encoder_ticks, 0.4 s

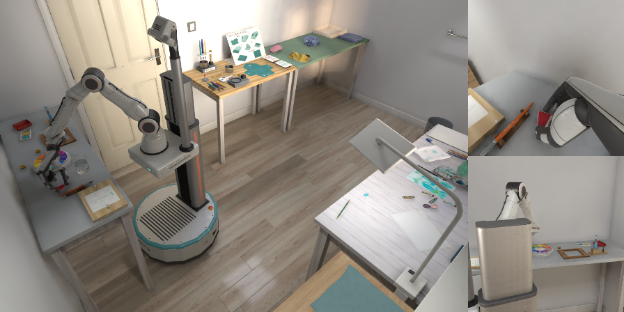R joints 39 33 108 -95 -64 113, 583 -150 28, -3 56 -83, 99 11 4, 22, tips 21 35 177, 21 96 178, 9 62 105, -14 57 94, -30 55 85. Torso joints 508. Base. Camera 835 1329 1196, -58 -51 -64, -66 75 0
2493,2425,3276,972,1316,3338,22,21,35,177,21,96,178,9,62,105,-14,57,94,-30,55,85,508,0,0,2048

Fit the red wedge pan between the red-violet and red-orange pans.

2493,2429,3276,974,1320,3332,7,22,45,175,22,83,175,9,61,100,-14,57,90,-29,56,81,508,0,0,2048
